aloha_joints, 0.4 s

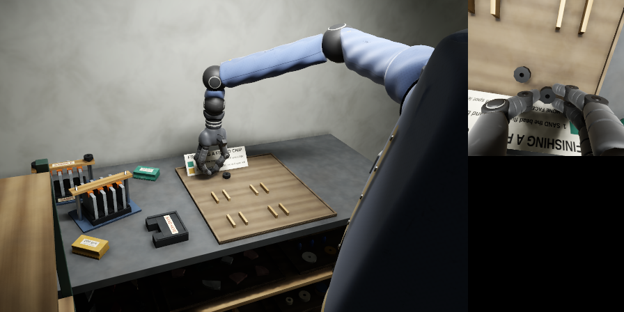R joints 90 56 -111 84 -69 2 60, 795 -531 897, 1 0 -100, 51 86 1, 21, tips 0 -22 176, 15 21 178, -15 22 178. Torso joints 818. Camera 97 611 1654, 41 -78 -46, -87 -49 5
[1.573, 0.969, -1.937, 1.467, -1.198, 0.030, 1.039, 0.14, 0.000, -0.022, 0.176, 0.015, 0.021, 0.178, -0.015, 0.022, 0.178, 0.818]

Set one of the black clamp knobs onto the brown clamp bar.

[1.654, 0.927, -1.982, 1.499, -1.220, 0.067, 0.765, 0.04, 0.000, -0.012, 0.173, 0.015, 0.014, 0.175, -0.015, 0.013, 0.175, 0.817]
